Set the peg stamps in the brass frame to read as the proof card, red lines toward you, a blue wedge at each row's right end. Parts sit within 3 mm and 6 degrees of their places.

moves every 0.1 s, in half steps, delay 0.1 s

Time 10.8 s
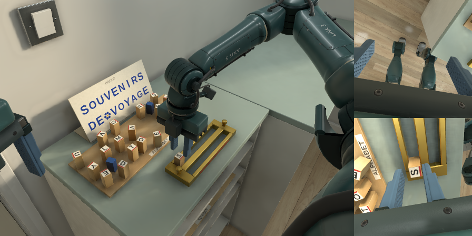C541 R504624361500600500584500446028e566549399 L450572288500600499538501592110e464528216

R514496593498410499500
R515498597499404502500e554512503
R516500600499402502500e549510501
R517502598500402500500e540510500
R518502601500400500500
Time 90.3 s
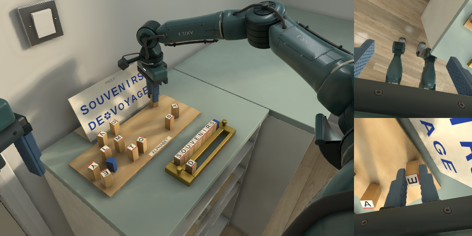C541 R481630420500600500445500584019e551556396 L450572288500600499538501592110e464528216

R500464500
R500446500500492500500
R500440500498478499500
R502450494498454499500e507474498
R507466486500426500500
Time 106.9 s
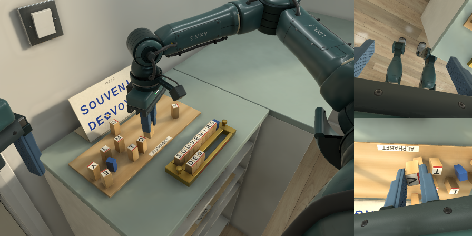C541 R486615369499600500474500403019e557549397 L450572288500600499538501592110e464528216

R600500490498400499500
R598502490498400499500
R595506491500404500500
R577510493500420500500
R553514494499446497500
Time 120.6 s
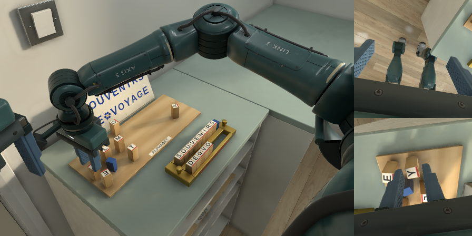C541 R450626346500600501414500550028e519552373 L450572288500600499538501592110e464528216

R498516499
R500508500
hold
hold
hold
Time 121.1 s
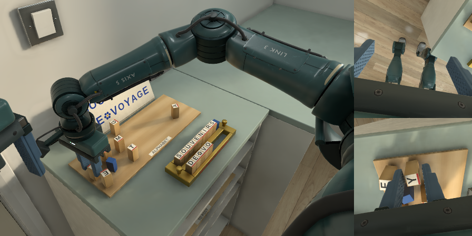C541 R450630346500600500414500550028e518554373 L450572288500600499538501592110e464528216

R500500500500500500487
hold
hold
hold
R500496500
R500476500500500500496
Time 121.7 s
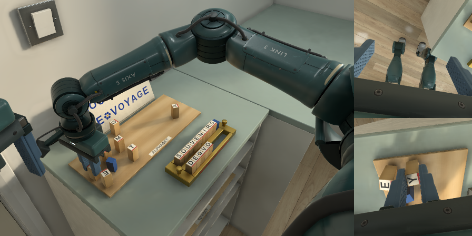C541 R451630346500600500414500550019e518554373 L450572288500600499538501592110e464528216

R500454500500498500500
R498442499498486499500
R502442501498468499500e509470503
R513456505500440500500e519476513
R533472510500418500500e527482525
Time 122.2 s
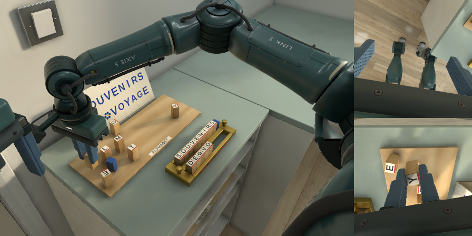C541 R451618346500600500407500536019e520549374 L450572288500600499538501592110e464528216

R558486522498408499500
R582494533498404499500
R594498535498404499500
R594500533500406500500
R593502532500406500500
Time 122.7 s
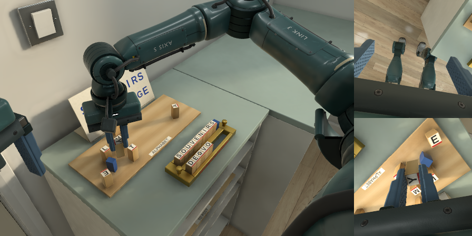C541 R469615353500600500412500453019e534546386 L450572288500600499538501592110e464528216

R594502535499404497500
R594500535499404497500e590506538
R592500534498404499500e596510534
R594500533498404499500e599512526
R594500533500404500500
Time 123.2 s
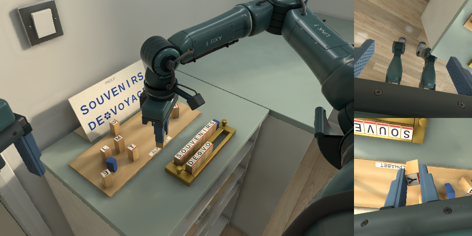C541 R494615362499600500480500402019e558549397 L450572288500600499538501592110e464528216

R593502532500404500500
R592502534499404497500
R592504534499406497500
R582508531500416500500
R563512521500436500500
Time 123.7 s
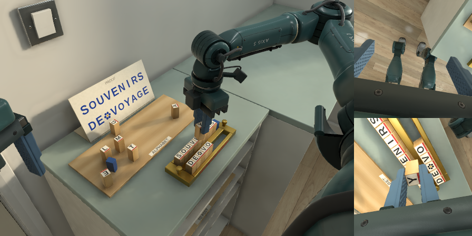C541 R519615372500600500562500421019e587556400 L450572288500600499538501592110e464528216

R540514513498458499500
R519510507499478497500
hold
hold
hold
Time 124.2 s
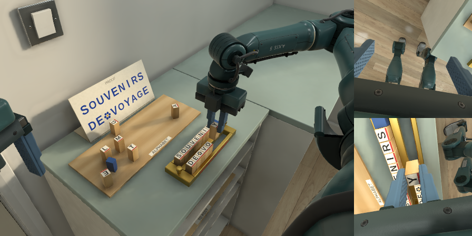C541 R526618374500600500580499440019e598560398 L450572288500600499538501592110e464528216

R500508500
R499518502
R499532502
R500542500
R499542497502500501500
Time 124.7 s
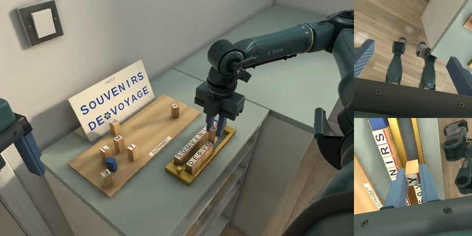C541 R526623375501600500580499440019e598561398 L450572288500600499538501592110e464528216

R499538497
R497532497
R495524496
R497516497
R498508499
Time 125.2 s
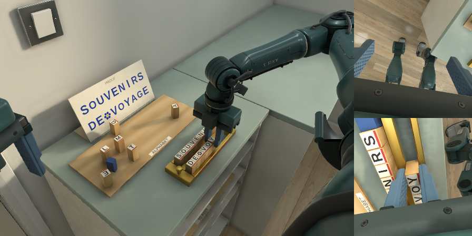C541 R525631374501600500580500440019e595561399 L450572288500600499538501592110e464528216

R498504499499500502500
hold
hold
R497502501500500500510
R497502501500500500509
R500500500
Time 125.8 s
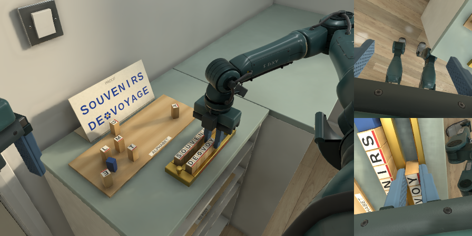C541 R525632374500600500580500440023e595561399 L450572288500600499538501592110e464528216

hold
R500496500
R500478500
R499458502500498500500
R489458513500488500500
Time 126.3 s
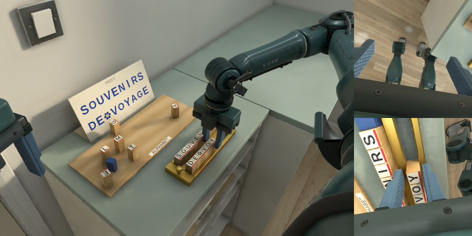C541 R525630374500600500580500440028e596561399 L450572288500600499538501592110e464528216

R476470530500476500500e489488500
R458486555500454500500e473482505
R442492576499434502500
R433498588497424501500
R430500591500424500500
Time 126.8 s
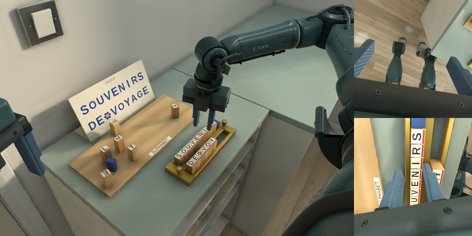C541 R517623384500600500595500468028e591558400 L450572288500600499538501592110e464528216

R434500586500426500500
R438498579499430502500
R454500560501448503500
R470500540502466501500e467490498
R487500519502484501500
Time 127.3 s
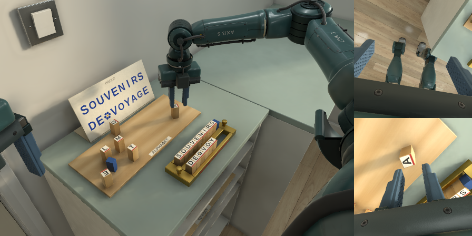C541 R500623405500600499596500530028e576556401 L450572288500600499538501592110e464528216

hold
hold
R500502500500500500500
hold
R500500500
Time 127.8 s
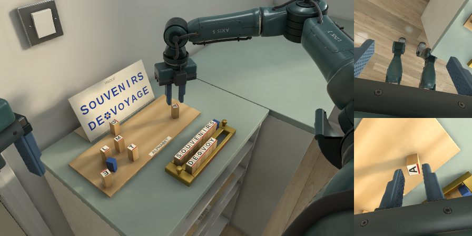C541 R499623408500600500593500536028e574555401 L450572288500600499538501592110e464528216

R502500501
R501508503
R499518502500498500500
R500524500
R500528500
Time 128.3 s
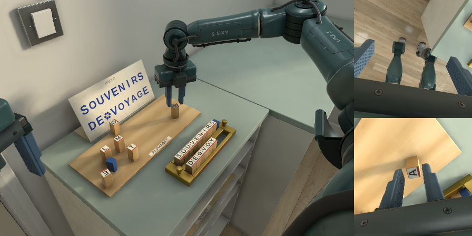C541 R499625408500600500593500537028e573555401 L450572288500600499538501592110e464528216

R500524500
R500516500
hold
R500502500
hold
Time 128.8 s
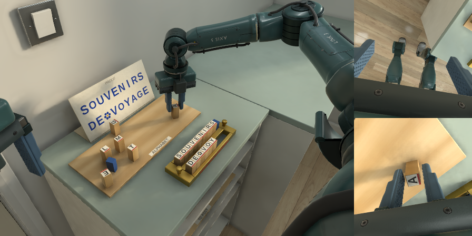C541 R499630408500600500593500537028e572557401 L450572288500600499538501592110e464528216

hold
R500500500500500500487
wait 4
R500500500500500500496
R500488500
R500466500
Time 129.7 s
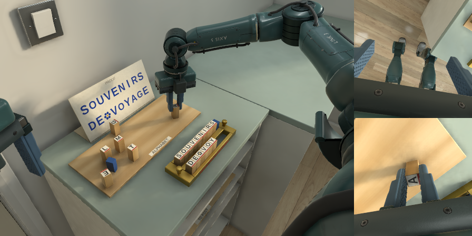C541 R499630408500600500593500537019e572557401 L450572288500600499538501592110e464528216

R500446500500506500500
R500440500500514500500
R505450493500528500500
R518466481501544498500
R537482463501556498500
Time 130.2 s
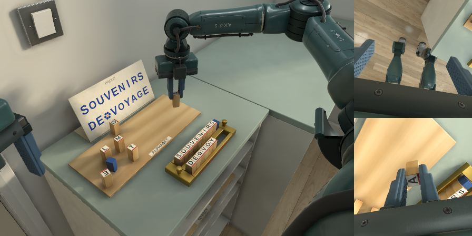C541 R500617407500600500597500523019e575554401 L450572288500600499538501592110e464528216

R560490441500560500500
R574496427500560500500
R578498422499560497500
R576502422499560497500
R575506425498558499500
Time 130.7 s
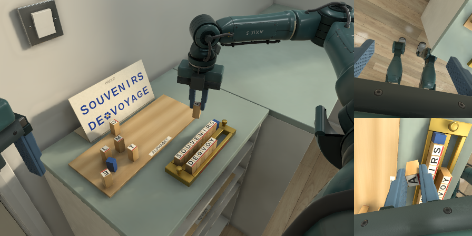C541 R517615390500600500595500469019e591557400 L450572288500600499538501592110e464528216

R562510438498548499500
R544516457499534497500
R524514475499518497500
R511508489500508500500
R503502499500502500500
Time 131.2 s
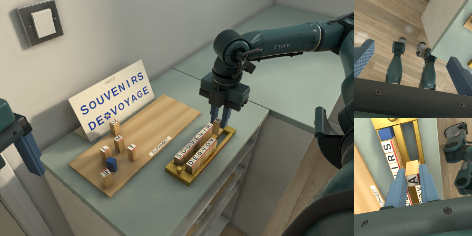C541 R529618378500600500580500440019e602561397 L450572288500600499538501592110e464528216

hold
hold
R500508500
R502518501
R501532503
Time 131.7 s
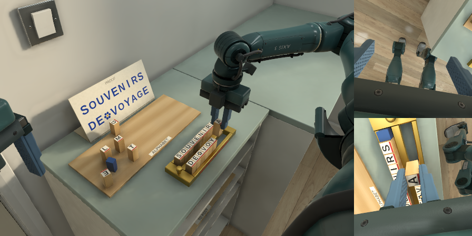C541 R529619378500600500580500440019e603561397 L450572288500600499538501592110e464528216

R499542502
R498542499
R499538497
R497530497
R496524494
